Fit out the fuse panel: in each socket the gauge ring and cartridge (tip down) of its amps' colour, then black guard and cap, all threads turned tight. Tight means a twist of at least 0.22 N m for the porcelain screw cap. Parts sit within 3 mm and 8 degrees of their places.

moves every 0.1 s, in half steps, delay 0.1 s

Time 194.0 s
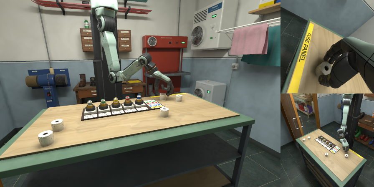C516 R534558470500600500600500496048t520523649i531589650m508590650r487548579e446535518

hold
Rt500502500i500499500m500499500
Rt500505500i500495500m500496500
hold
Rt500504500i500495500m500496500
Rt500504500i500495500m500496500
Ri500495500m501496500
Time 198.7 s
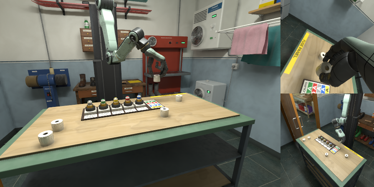C516 R520524458501600500599499511034t520529649i531582650m508583650r487552567e444497515

R450514455499464502500
R448514454499464502500
R447516455499466502500
R449518456502466501500
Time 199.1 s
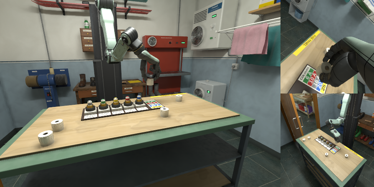C516 R509528448501600500592500538034t520529648i531581650m508583649r487552567e445495506

R449520456501466503500
R448524454499472502500
R450530455499480502500
R464528470
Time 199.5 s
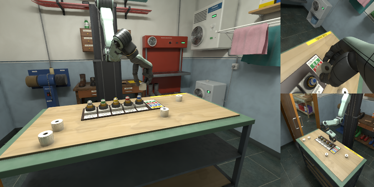C516 R497533437501600500581499558034t520529648i531581650m508583649r487552567e445492495

R482524487499498502500
R493512496
R500502500
hold
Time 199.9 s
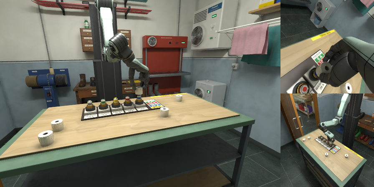C516 R493537434500600500580500561034t520529648i531581650m508583649r487552567e444490492

hold
R498512499
R497524501
R499530502
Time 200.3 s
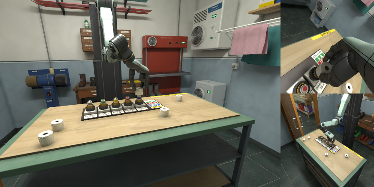C516 R493539434500600500580500560034t520529648i531581650m508583649r487552567e444490492

R499532502
R500526500
R500516500
R500508500
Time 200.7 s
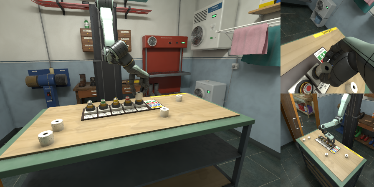C516 R493545435500600500580500560034t520529648i531581650m508583649r487552567e444491493

hold
hold
R498502499500512500500
R498502499500530500500
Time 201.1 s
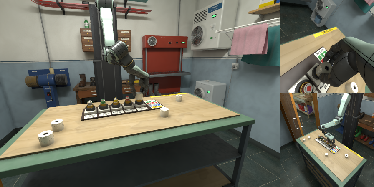C516 R493546435500600500580500560033t520530648i531581650m508583649r487552567e444491493

R500502500500550500500
R500502500500566500500
R498502499500572500500
R498502499500574500500
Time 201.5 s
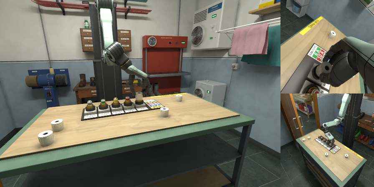C516 R493546435500600500597500523033t519530648i531582650m508583649r487552567e440495502

R500502500498574499500
R500502500498574499500
R498502499498572499500
R498502499498568499500
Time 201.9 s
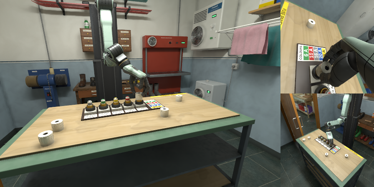C516 R494546435500600501595500468033t519530648i531582650m508583649r487552567e436499518

R498502499499564502500
R498502499499560502500
R498502499498558499500
R498502499498556499500
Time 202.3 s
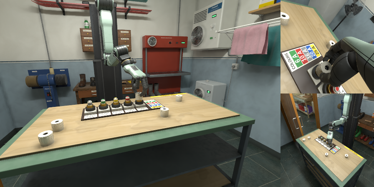C516 R494546435500600501569500428034t520530648i531582650m508583649r487552567e432500529

R498502499499554502500
R498502499499554502500t502516496
R498502499500554500500
R498502499500554500500
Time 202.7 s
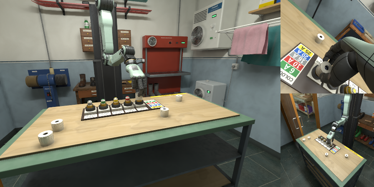C516 R494546435500600500534500406034t520530648i531582650m508583649r487552567e431500532

R498502499500556500500
R498502499500560500500
R500502500501564503500
R500502500501568503500
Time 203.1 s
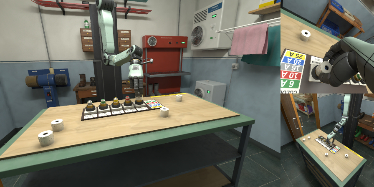C516 R494546435501600500490500401034t521530648i531582650m508583649r487552567e434500529

R499502502500570500500
R499502502500572500500
R499502502502572501500
R499500502502572501500
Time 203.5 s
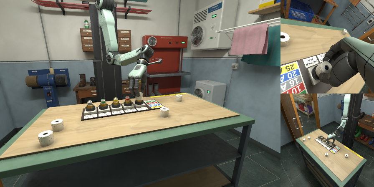C516 R494546434501600499440500420034t521530648i531582650m508583649r487552567e444498521

R500500500502566501500
R499500502502554501500
R499500502502536501500
hold
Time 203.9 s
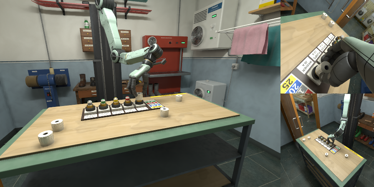C516 R494546434500600499410500455034t521530648i531582650m508583649r487552567e455494511

hold
R499498502500500500500
hold
hold
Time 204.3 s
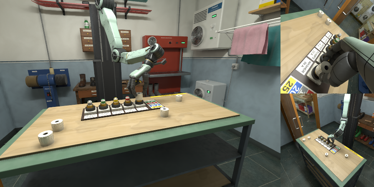C516 R494546434499600500409499459034t521530648i531582650m508583649r487552567e457493509

hold
R499500502500496500500t500515497i500493499m499493498
R501502503501494498500t500507498i500497499m499497499
R501500503501494498500t500499500i499500500m501500500
R499500502500494500500i499500500m501500500
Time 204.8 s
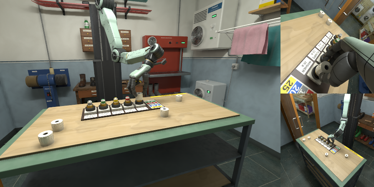C516 R494546434500600500409500458035t521530648i532583650m508584649r487552567e457493509

R499502502500490500500t500499500i499500500m500501500
R501502503500482500500i500501500
R502500501500462500500t499499500i500502500m500502500
R501498498499442497500t499496500i500504500m500504500
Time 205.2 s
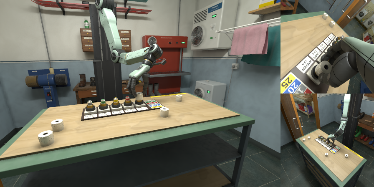C516 R494546435499600500415500448038t522528648i531585650m508585649r487552567e455494511

R498498499499432497500
R498498499500430500500r500500501
R500500500498430499500r500498505
R501500498498432499500t499499500r500499506
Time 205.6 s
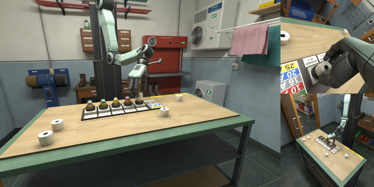C516 R494546435499600501452501412045t521524648i531589650m508588649r487552568e444498520

R501500498498434499500r500499506
R500498500498434499500r500499506
R498498499499436497500r500498505
R498498499499440497500r500498504
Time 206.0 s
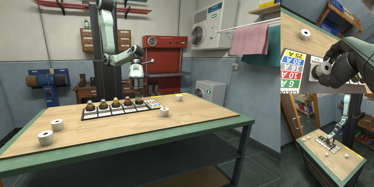C516 R494546435499600500501500400046t520523648i531589650m508589649r487550576e434500528

R501498498498444499500
R501500498498446499500
R498500499501448498500r500500501
R498500499501448498500
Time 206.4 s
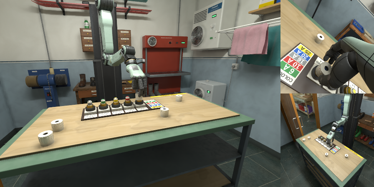C516 R494546434500600500543500410046t520523648i531589650m508589649r487548579e431500532

R501500498500446500500
R500498500500444500500
R498500499500442500500
R498500499500440500500
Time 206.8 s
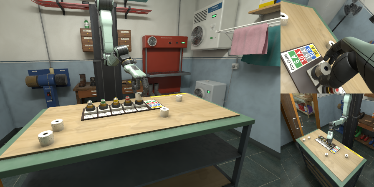C516 R494546434500600500577500436046t520523648i531589650m508589649r487548580e432500529

R501500498500436500500
R501500498502432501500
R498500499502430501500
R498500499502432501500
